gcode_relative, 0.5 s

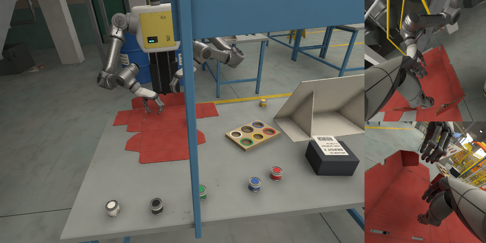R 590 -60 845, 4 9 -100, 25 96 9, 42, tips 14 22 134, 25 80 135, 6 80 135, -11 81 131. L 526 98 924, 0 -12 -99, -26 96 -11, 64, tips 12 -11 134, 25 -91 136, 7 -92 135, -12 -91 131. Base. Camera 1621 50 1409, -84 3 -54, 8 99 -8

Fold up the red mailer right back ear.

T1 G91 G1 X1.7 Y-7.0 Z1.6 A1.2 B-0.5 C0.3 S42.5
T2 G91 G1 X0.2 Y-1.6 Z-0.6 A0.1 B0.2 C1.4 S64.8
